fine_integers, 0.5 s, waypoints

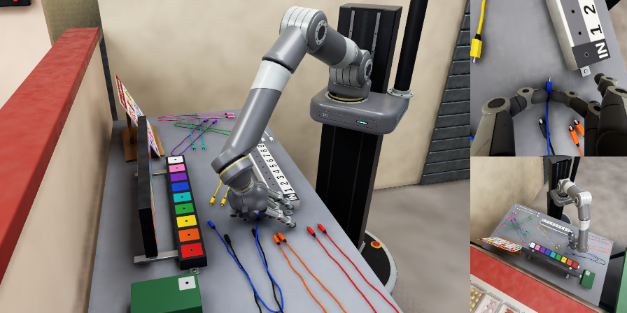R 546 -79 814, -47 2 -88, -38 90 23, 4, tips 0 -15 159, 30 94 177, 0 13 160, -30 98 175. Base. Camera 1370 367 1535, -74 -47 -48, -53 85 -1
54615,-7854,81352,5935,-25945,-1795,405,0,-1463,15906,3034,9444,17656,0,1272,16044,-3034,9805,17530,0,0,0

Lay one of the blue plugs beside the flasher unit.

54625,-7851,81039,5949,-25972,-1790,0,0,547,14436,3034,9433,17663,0,-1627,13944,-3034,9768,17549,35,0,-1
